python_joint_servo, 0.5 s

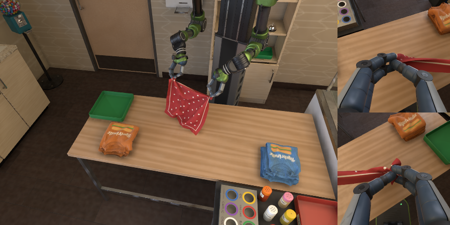R joints -12 -21 128 35 -65 85, 456 -104 308, 63 -1 -78, -1 -100 0, 0, tips 0 -4 141, 12 4 144, -12 6 145. L joints 7 -21 127 46 -78 69, 460 176 307, 63 -1 -78, -1 -100 0, 0, tips 0 0 139, 12 -3 144, -12 0 143. Torso joints 843. Base. Camera 1322 619 1190, -50 -46 -73, -63 78 -6
right.servo_j([-0.203, -0.375, 2.229, 0.617, -1.136, 1.476])
right.gripper.move(0.000)
right.move_thumb(0.000, -0.004, 0.141)
right.move_index(0.012, 0.004, 0.144)
right.move_middle(-0.012, 0.006, 0.145)
left.servo_j([0.119, -0.366, 2.222, 0.803, -1.357, 1.211])
left.gripper.move(0.000)
left.move_thumb(0.000, 0.000, 0.139)
left.move_index(0.012, -0.003, 0.144)
left.move_middle(-0.012, 0.000, 0.143)
torso.move(0.843)
base.move(0.000, 0.000, 0.000)

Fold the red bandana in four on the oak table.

right.servo_j([-0.177, -0.448, 2.326, 0.643, -1.070, 1.378])
right.move_thumb(0.000, 0.016, 0.129)
right.move_index(0.012, -0.014, 0.134)
right.move_middle(-0.012, -0.014, 0.134)
left.servo_j([0.079, -0.438, 2.320, 0.816, -1.252, 1.163])
left.move_thumb(0.000, -0.017, 0.128)
left.move_index(0.012, 0.015, 0.134)
left.move_middle(-0.012, 0.014, 0.134)
